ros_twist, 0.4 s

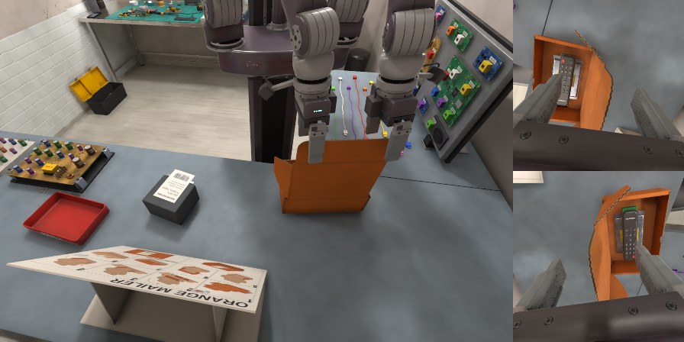R 511 12 291, 11 9 -99, -99 -3 -11, 94. L 511 179 288, 9 14 -99, 100 2 9, 94. Base. Camera 913 -120 659, -66 2 -75, 4 100 -2

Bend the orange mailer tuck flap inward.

right_twist: {linear: {x: -0.003, y: -0.002, z: 0.001}, angular: {x: 0.00, y: 0.00, z: -0.02}}
right_gripper: {position: 0.054}
left_twist: {linear: {x: 0.000, y: -0.003, z: 0.001}, angular: {x: 0.00, y: 0.00, z: -0.02}}
left_gripper: {position: 0.054}
cmd_vel: {linear: {x: 0.000, y: 0.000}, angular: {z: 0.000}}
